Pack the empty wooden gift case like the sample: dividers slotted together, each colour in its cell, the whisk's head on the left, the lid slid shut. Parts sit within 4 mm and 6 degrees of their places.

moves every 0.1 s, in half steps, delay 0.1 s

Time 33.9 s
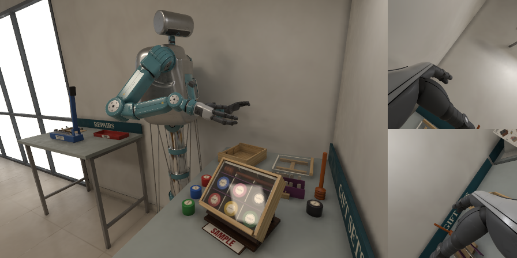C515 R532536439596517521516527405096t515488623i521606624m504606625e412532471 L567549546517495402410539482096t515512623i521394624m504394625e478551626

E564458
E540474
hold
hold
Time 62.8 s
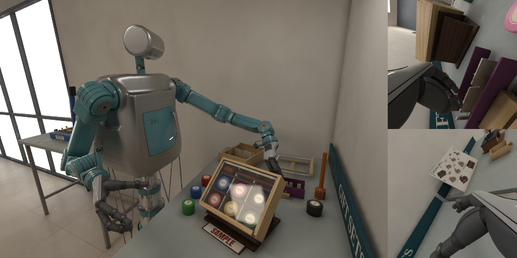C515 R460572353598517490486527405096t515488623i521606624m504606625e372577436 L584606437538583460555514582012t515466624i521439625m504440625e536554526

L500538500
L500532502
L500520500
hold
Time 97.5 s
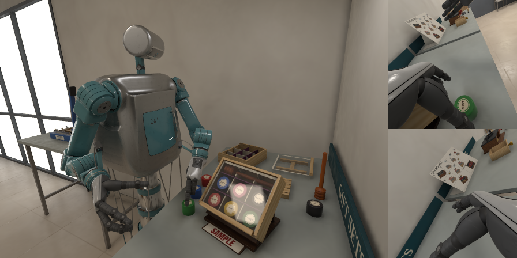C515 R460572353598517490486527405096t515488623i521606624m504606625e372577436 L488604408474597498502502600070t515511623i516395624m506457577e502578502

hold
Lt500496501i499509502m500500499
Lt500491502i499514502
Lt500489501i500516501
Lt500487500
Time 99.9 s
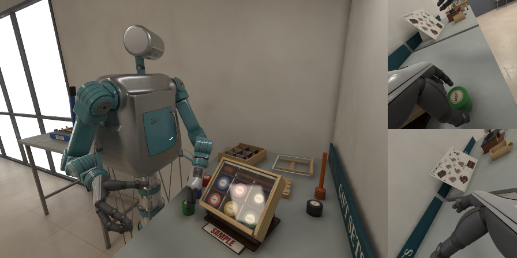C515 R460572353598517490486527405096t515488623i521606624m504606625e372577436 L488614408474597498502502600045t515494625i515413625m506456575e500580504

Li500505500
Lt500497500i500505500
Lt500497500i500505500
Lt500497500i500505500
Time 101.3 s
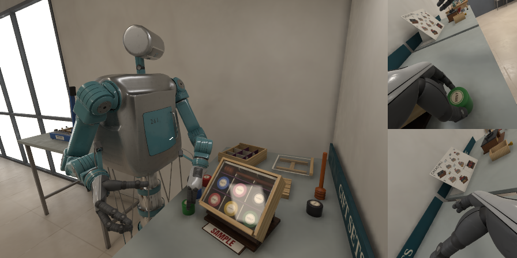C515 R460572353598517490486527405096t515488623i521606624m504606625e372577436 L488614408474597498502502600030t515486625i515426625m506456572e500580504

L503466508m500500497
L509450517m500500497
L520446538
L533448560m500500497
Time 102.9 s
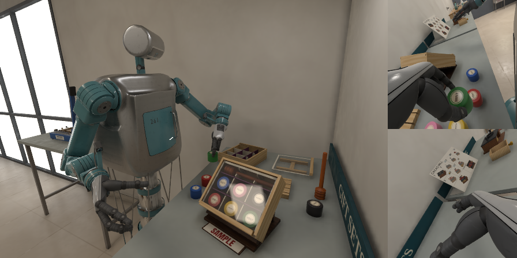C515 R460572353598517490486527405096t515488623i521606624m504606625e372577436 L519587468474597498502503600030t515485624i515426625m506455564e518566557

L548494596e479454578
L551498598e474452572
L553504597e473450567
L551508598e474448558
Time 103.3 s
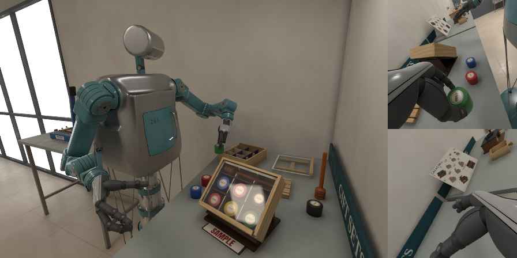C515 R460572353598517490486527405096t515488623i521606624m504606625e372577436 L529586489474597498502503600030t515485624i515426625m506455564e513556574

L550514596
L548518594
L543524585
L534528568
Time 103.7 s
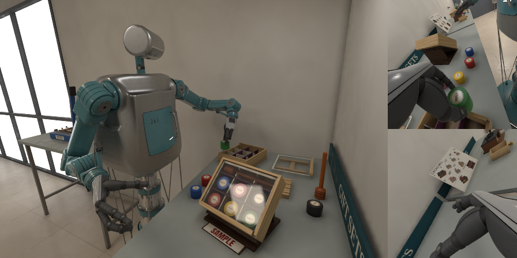C515 R460572353598517490486527405096t515488623i521606624m504606625e372577436 L540589509474597498502503600030t515485624i515426625m506455564e508546585

L522526543
L511522521
L503514506
hold
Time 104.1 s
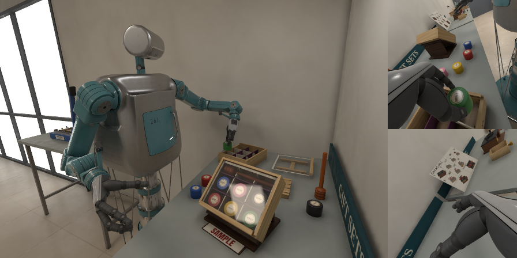C515 R460572353598517490486527405096t515488623i521606624m504606625e372577436 L544595517474597498502503600030t515485624i515426625m506455564e505546587

L500500500502500500500
hold
hold
L500508498
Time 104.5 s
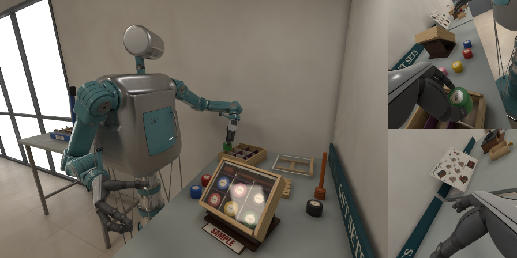C515 R460572353598517490486527405096t515488623i521606624m504606625e372577436 L544595517474597499502502600030t515485624i515426625m506455564e505546587

L499520496
L499534496
L500546498
L500550500
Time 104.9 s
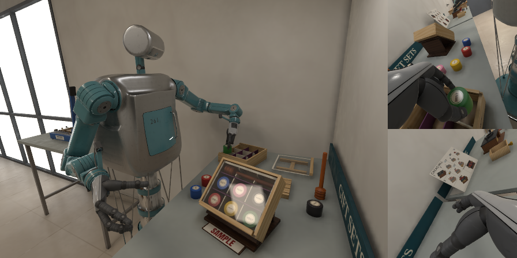C515 R460572353598517490486527405096t515488623i521606624m504606625e372577436 L543600517474597499502502600030t515485624i515426625m506455564e505548586

L500550500t501493500i500507499
L500542500
L500530500
L500520500
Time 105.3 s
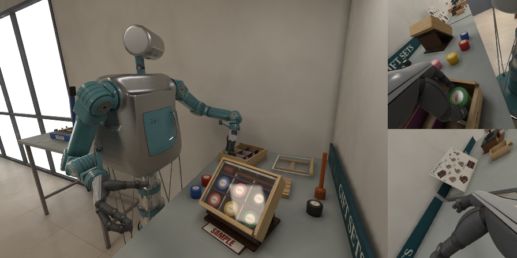C515 R460572353598517490486527405096t515488623i521606624m504606625e372577436 L544610517474597499502502600030t515486625i515426625m506455564e504553583

L500512500
L500506500
hold
hold
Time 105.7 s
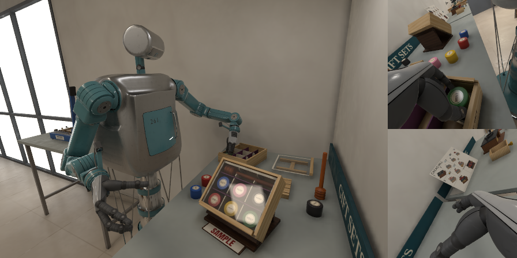C515 R460572353598517490486527405096t515488623i521606624m504606625e372577436 L543612517474597499502502600030t516485625i515426625m506455564e503555582

hold
Lt500496500i500504500
Lt500499500i500500501
Lt500501500i500499500
Lt500502500i500499500
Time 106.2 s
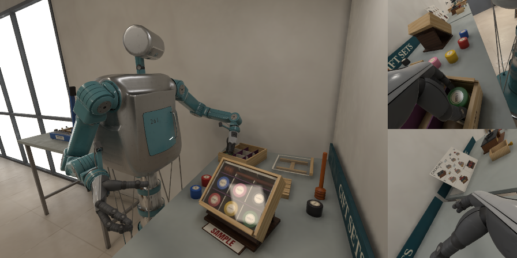C515 R460572353598517490486527405096t515488623i521606624m504606625e372577436 L543612517474597499502502600031t515486625i514425626m506455564e503555582

Lt500503500i500498499
Lt500502500
Lt500502500
Lt500503500
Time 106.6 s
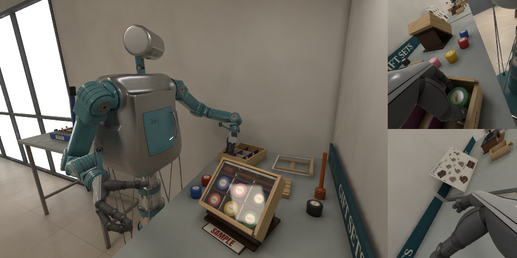C515 R460572353598517490486527405096t515488623i521606624m504606625e372577436 L543612517474597499502502600032t516486625i515424625m506455564e503555582

L500498502
L500496502t500504500i500498500
L500488502
L500474502i501498500
L498458500500502500500i501498500
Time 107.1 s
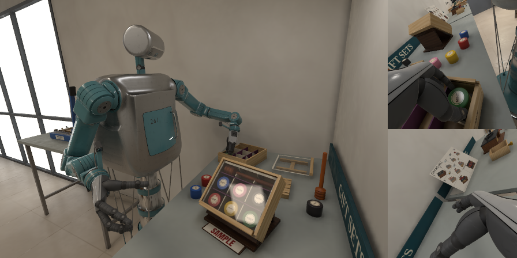C515 R460572353598517490486527405096t515488623i521606624m504606625e372577436 L544611517474597499502502600034t516488625i514424625m506455564e504554583

L497444496t500500499i500499500m500500501
L489444481500502498500t500496500i500499500m500501505
L476456459499502496500m500500506
L462474435499504492500t500496500m500500506
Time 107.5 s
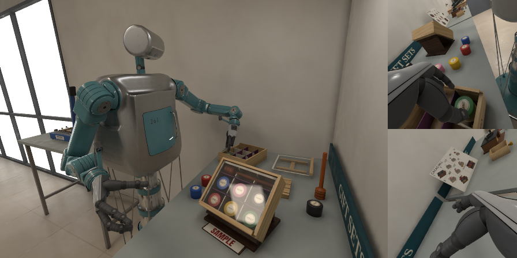C515 R460572353598517490486527405096t515488623i521606624m504606625e372577436 L543601515475597499503502600035t516489624i515422625m506456566e505549585

L451490416499506490500m500500505
L444498405498508488500m500501504
L441500403498508486500
L441502403500508486500t499500500
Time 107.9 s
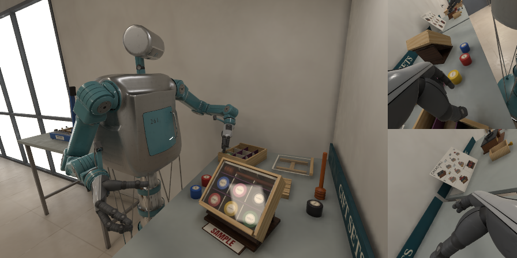C515 R460572353598517490486527405096t515488623i521606624m504606625e372577436 L533598499482598500508502600031t516485625i515421625m506456573e507553582

L441502403498506488500
L441500403498506488500
L441500403498508488500e505564412
L441500403498508486500e502562403
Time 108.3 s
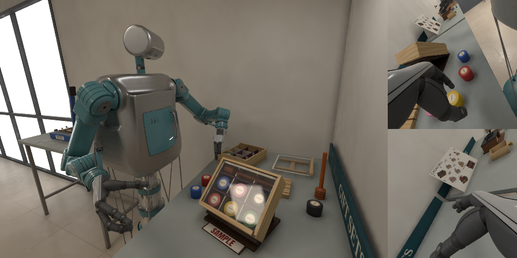C515 R460572353598517490486527405096t515488623i521606624m504606625e372577436 L521598479491600500513501599031t515485624i515421625m506457574e510564568

L441502403498508486500e497554399
R500500500 L441502403500508488500e495546396
L441502403500508488500
L442502405498508488500
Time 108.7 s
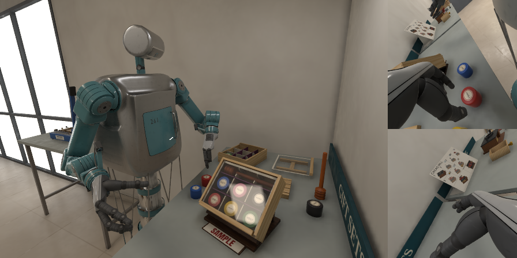C515 R460572353598517490486527405096t515488623i521606624m504606625e372577436 L509598458501600501519499598031t515485624i515421625m506457574e510576547

L442502407498506486500
L450508418498506488500
L461518437499506492500
L476524461499504496500
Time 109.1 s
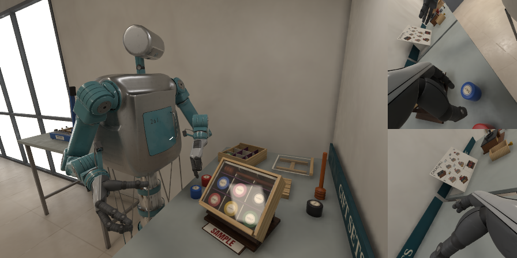C515 R460573353598517490486527405096t515488623i521606624m504606625e372577436 L498599438510599500523498597031t515485624i515421625m506457574e507581526

L489522483
L497516496
hold
hold
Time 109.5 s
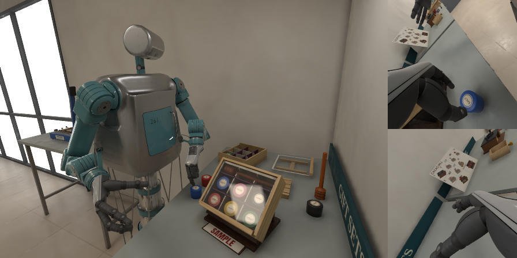C515 R460573353598517490486527405096t515488623i521606624m504606625e372577436 L495603433512599500525497597031t515485624i515421625m506457574e505582522

hold
L500508502t500503500i500497500
L502516502500502498500t500509500i500492500
L502526502t500510500i500491500
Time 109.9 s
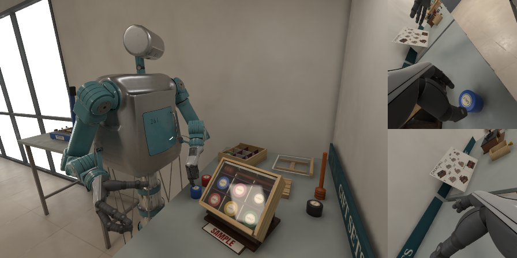C515 R460573353598517490486527405096t515488623i521606624m504606625e372577436 L495605433512599500525497597033t515486625i515420625m506457574e504582522

L500532500500502500500t500507500
L500534500
L500530500
L500522500
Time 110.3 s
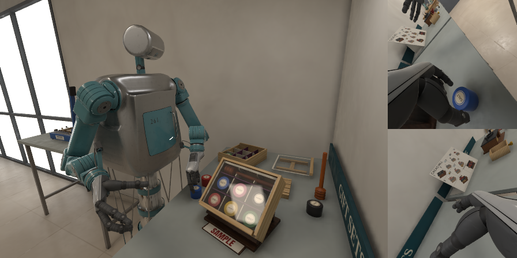C515 R460573353598517490486527405096t515488623i521606624m504606625e372577436 L495611433512599499526497596045t515494625i515412625m506457574e503583524

L500514500
hold
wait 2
Lt500496500i500506500
hold
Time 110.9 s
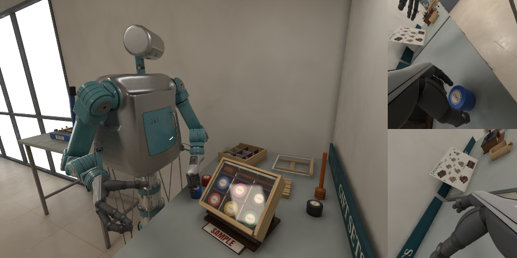C515 R460573353598517490486527405096t515488623i521606624m504606625e372577436 L495614433513599499526497596045t515495625i515412625m506457574e503583525

Lt500496500
Lt500496500i500505500
Li500505500
Lt500497500i500505500
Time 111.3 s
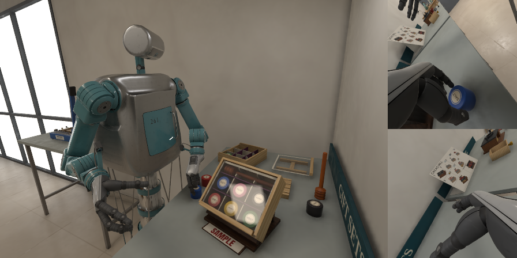C515 R460573353598517490486527405096t515488623i521606624m504606625e372577436 L495614433513599499526497596038t515490625i515418625m506457574e503583525

Lt500497500i500505500
Lt500496500i500505500
Lt500496500i500505500
Lt500496500i500501500
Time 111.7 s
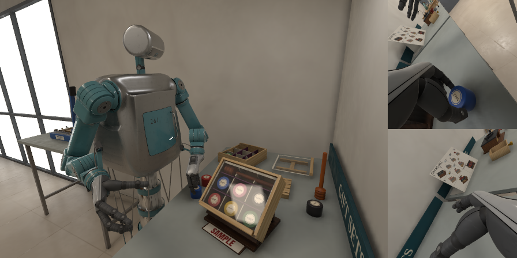C515 R460573353598517490486527405096t515488623i521606624m504606625e372577436 L495614433513599499526497596031t515487625i515424625m506457574e503583525

Li500503500
Lt501494499i501506499m500500497
L500494500
L500484500t501493499i501508499m500500497
L505468505m500500497
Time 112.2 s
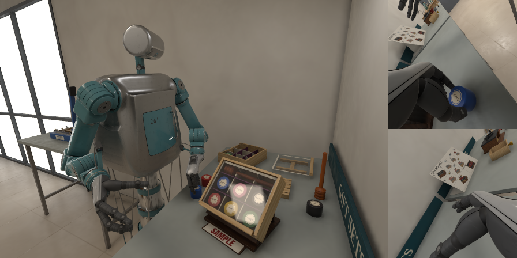C515 R460573353598517490486527405096t515488623i521606624m504606625e372577436 L495613433513599500526497596029t515485624i515426625m506457572e503583525

L512452512m500500497
L529444530500496500500m500500497
L548448552500494500500
L560454568500494500500m500500497
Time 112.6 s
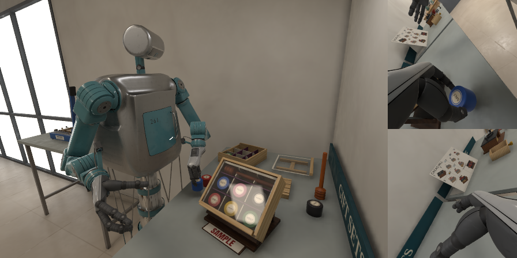C515 R460573353598517490486527405096t515488623i521606624m504606625e372577436 L498604437513599499525497597029t515485624i515426625m506457568e506581526

L568458577500494500500e532476568
L570460581502494500500e529470575
L572464580502494500500m500499498e528464579
L575470582500494500500e522458584
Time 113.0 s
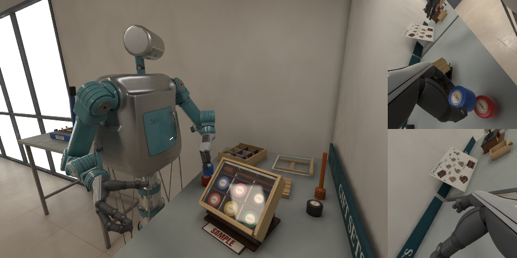C515 R460573353598517490486527405096t515488623i521606624m504606625e372577436 L512595452513599500521498598029t515485624i515426625m506457566e513576540

L575478582500494500500
L575482584502494500500
L575484584502494500500
L575486584500492500500
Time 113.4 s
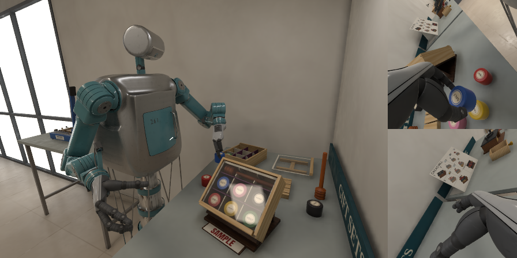C515 R460573353598517490486527405096t515488623i521606624m504606625e372577436 L527590470513599500517497599030t515485624i515426625m506456564e517566559

L575486582500492500500
L575488582500494500500e489446560
L575490584502494500500e487450552
L575494584502492500500e488454544
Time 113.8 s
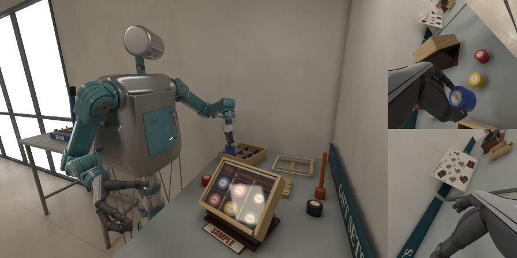C515 R460572353598516490486527405096t515488623i521606624m504606625e372577436 L543587488513599501512498599030t515485624i515426625m506456564e515554574

L575496584500492500500
L575502584500494500500
L575508584502494500500
L575512582502492500500
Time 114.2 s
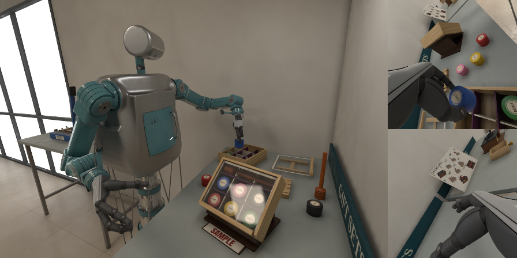C515 R460573353598517490486527405096t515488623i521606624m504606625e372577436 L559586506512599501507498600030t515485624i515426625m506456564e512545583

L575516582502492500500
L570522577502494500500
L558526564502496500500
L539528545500496498500
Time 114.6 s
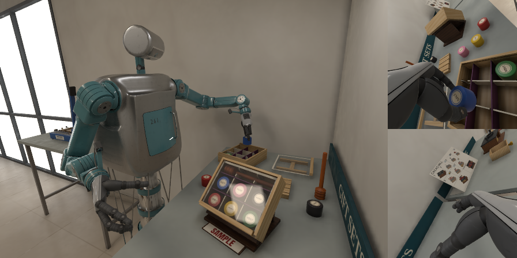C515 R460572353598517490486527405096t515488623i521606624m504606625e372577436 L575590523512599502502497600030t515485624i515426625m506456564e513543583

L520524523
L505514507
L500506500502500500500
hold
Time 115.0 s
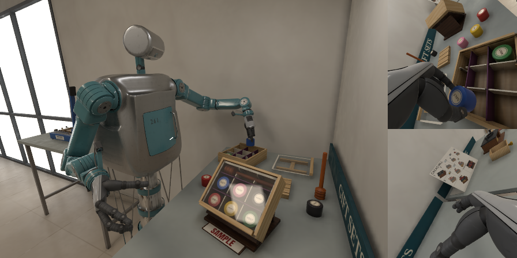C515 R460572353598517490486527405096t515488623i521606624m504606625e372577436 L580594529512599502501498600030t515485624i515426625m506456564e513545582

hold
hold
L502508498
L502520498
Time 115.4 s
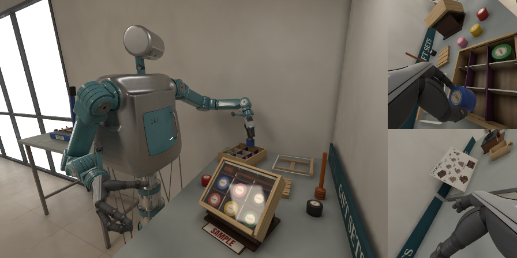C515 R460572353598517490486527405096t515488623i521606624m504606625e372577436 L580595529512599503501497600030t515485624i515426625m506456564e513545582

L502534498
L500546498
L500550498
L500550500
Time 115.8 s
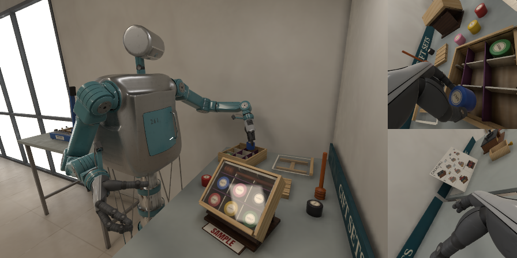C515 R460573353598517490486527405096t515488623i521606624m504606625e372577436 L580601529512599503501497600030t515485624i515426625m506456564e513549580

L500540500
L500530500
L500520500
L500512500
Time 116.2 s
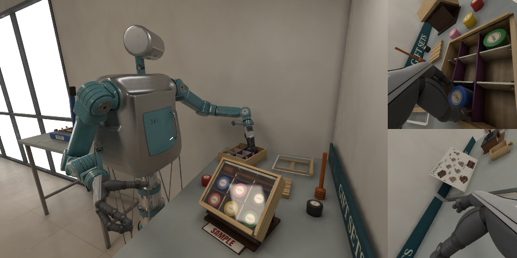C515 R460573353598517490486527405096t515488623i521606624m504606625e372577436 L580610529512599503500497600030t515485624i515426625m506456564e513553577

L500506500
hold
hold
hold
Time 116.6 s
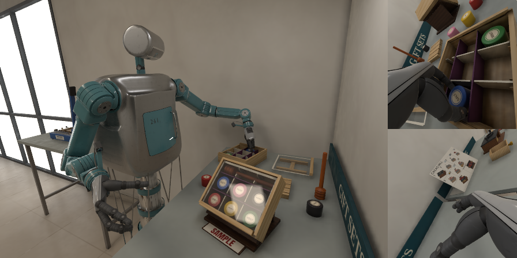C515 R460573353598517490486527405096t515488623i521606624m504606625e372577436 L580612529512599503501497600030t515485624i515426625m506456564e513554577

Lt500496500i500504500
Lt499500500i500501500
Lt500501500i500499500
Lt500502500i500498500
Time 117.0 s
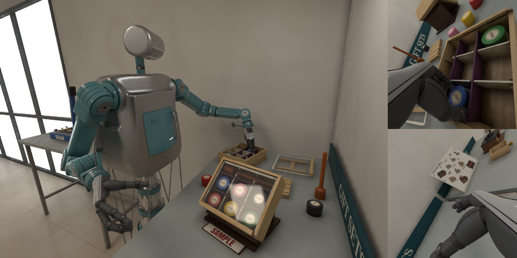C515 R460573353598517490486527405096t515488623i521606624m504606625e372577436 L580612529512599503500497600030t515486624i515426626m506456564e513554577

hold
hold
L500498502
L500496502
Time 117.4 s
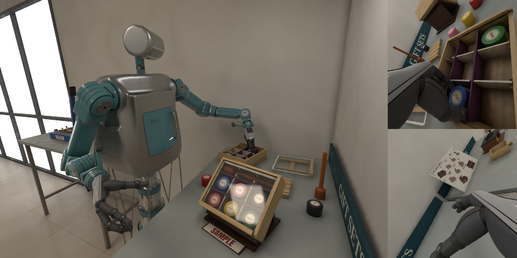C515 R460573353598517490486527405096t515488623i521606624m504606625e372577436 L580612529512599503500497600032t516487624i515424626m506456564e513554577

L500488502t499502500
L500476502
L500460500t500499500
L497446496t500498500i500498500m500501503
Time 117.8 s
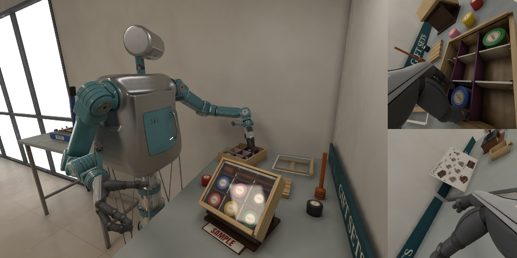C515 R460573353598517490486527405096t515488623i521606624m504606625e372577436 L580609529512599503500497600033t515488624i515424626m506456564e513553578

L488444488500502500500
L472456472t500498500m500501505
L455472454500504502500m500500506
L438488436500508502500m500500506
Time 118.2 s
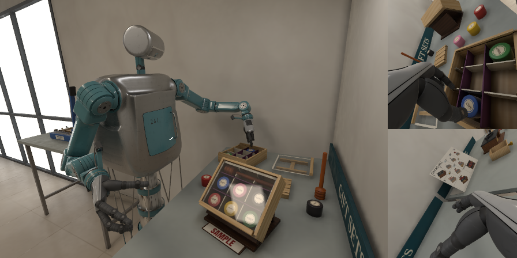C515 R460572353598517490486527405096t515488623i521606624m504606625e372577436 L577599526513599503501497600032t515486624i515422626m506457567e512548581

L429498427500510500500
L424502424500508500500m500500502
L424502422500508502500m500500501
L424502422500508502500
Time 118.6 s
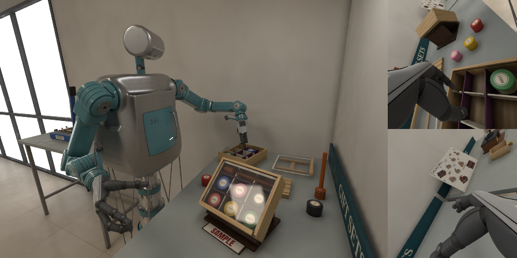C515 R460573353598517490486527405096t515488623i521606624m504606625e372577436 L563597512513599503507496600031t516485624i515422626m506457573e510549582

L424502422498508500500
L424502424498510500500
L424502424500510502500
L424502422500508502500m500500501
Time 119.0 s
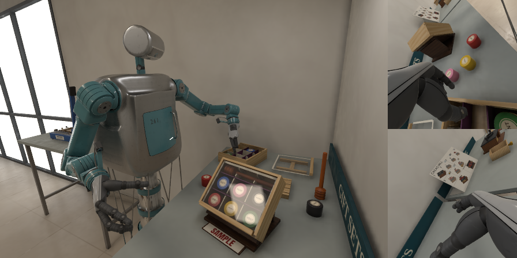C515 R460573353598517490486527405096t515488623i521606624m504606625e372577436 L547598495512599502513496599031t516485624i515422626m506457574e510554578

L424502422500508500500
L424500424500510500500
L424500424500510502500
L424502424500508502500e493554424
